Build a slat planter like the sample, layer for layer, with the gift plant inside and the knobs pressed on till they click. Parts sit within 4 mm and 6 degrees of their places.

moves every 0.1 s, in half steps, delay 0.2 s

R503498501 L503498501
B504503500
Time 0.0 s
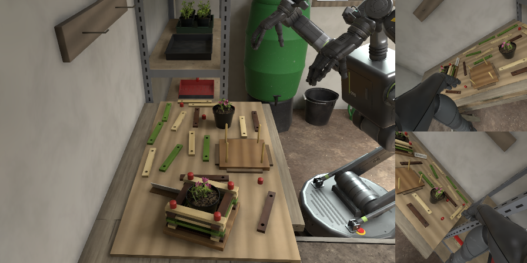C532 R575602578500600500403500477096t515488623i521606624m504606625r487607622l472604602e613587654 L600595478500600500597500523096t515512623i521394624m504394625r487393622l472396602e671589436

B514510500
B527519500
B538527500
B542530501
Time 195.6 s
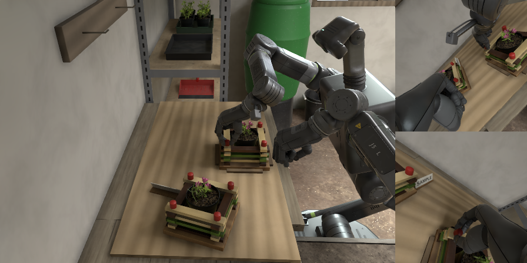C532 R524646467497600505405496530008t515535624i524559626m506558625r490543556l478542551e558593536 L558629414500600500596500473000t521455580i517452625m506456574r490460566l478461560e617622351

R501480504
R501464504
R503458503
R503464503
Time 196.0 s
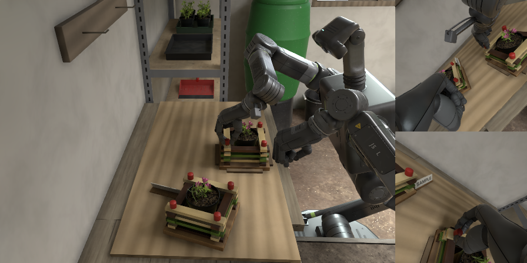C532 R524644467497600505405495530008t516535624i524559626m506558625r490543556l478542551e558592536 L558629414500600500596500473000t521455580i517452625m506456574r490460566l478461560e617622351

R503476501
Ri498489496m500495498
hold
hold
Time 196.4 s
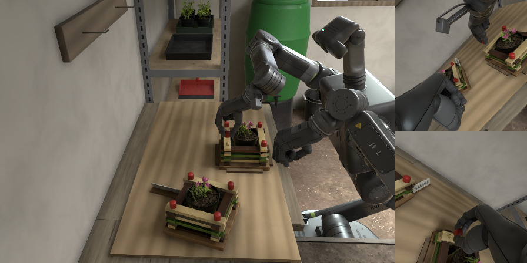C532 R524638467497600505405496530008t516535624i524559626m506558625r490543556l478542551e560589537 L558629414500600500596500472000t521455580i517452625m506456574r490460566l478461560e617622351

R503512501
R502528499503498501500
R502528499
R503520501
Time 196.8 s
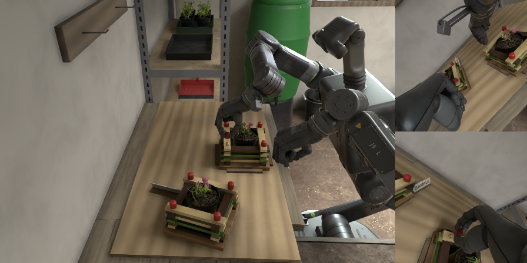C532 R524640467497600506405495530008t515535624i525559626m506558625r490543556l478542551e560589536 L558629414500600500596500473000t521455580i517452625m506456574r490460566l478461560e617622351

R503516503
R503514503
R501508502
R501502502
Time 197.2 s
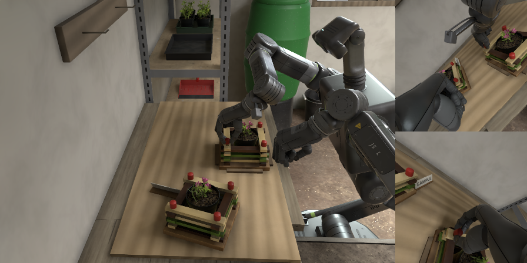C532 R524645467496600507404495529008t515535624i525559626m506558625r490543556l478542551e559592536 L558629414500600500596500473000t521455580i517452625m506456574r490460566l478461560e617622351

hold
hold
R503500503t501508498i498495498m500497499
Rt500499500i500499500m500499500
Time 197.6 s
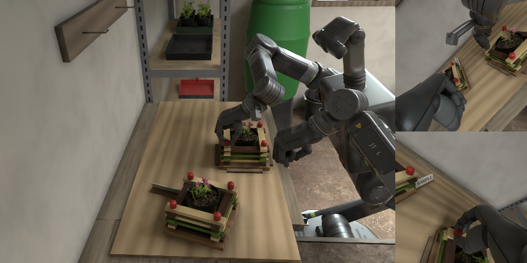C532 R524646467497600507404495529008t515535624i525559626m506558625r490543556l478542551e558592536 L558629414500600500596500473000t521455580i517452625m506456574r490460566l478461560e617622351

Ri500501500m500501500
R501498502t500499500i500501500m500502500 L501498504
Rt500499500i500502500m500503500 L500500519500490500500
Rt500498500i500503500m500503500 L500504536500480500500
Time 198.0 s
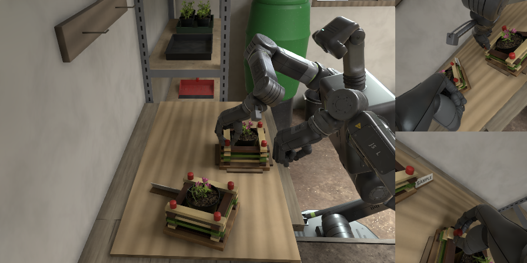C532 R524646467497600507404495529012t515533625i525560626m506559626r490543556l478542551e558592536 L558629414500600500596500473000t521455580i517452625m506456574r490460566l478461560e617622351

Rt500492500i500508500m500508500r500500503l501498502 L499506551500472500500
R501492504t500489500i499510500m500511500r500499504l500499503 L498508560500468500500
R499468509r500497504l500498506 L499510562500466500500
R493444517498496501500t500496500r500498505 L499510562500464500500e437430539
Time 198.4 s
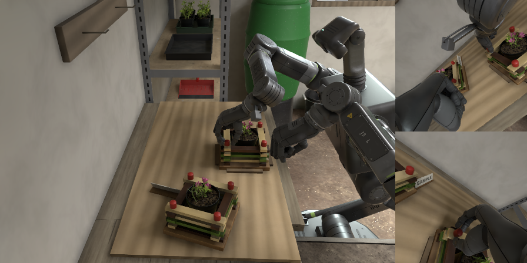C532 R524646467497600507404495529023t515528625i525566626m506566626r490542558l478541552e558592536 L557630422500600501599500488000t521455580i517452625m506456574r490460566l478461560e611617353

R479438542497490499500r500499505l500500503 L499510562500464500500e436426548
R464444566497484499500r500501503l501500502 L499508562500464500500e434428559
R454454580497482499500r500500502 L497510563500464500500
R451458583497480499500r500500502 L497510563500464500500
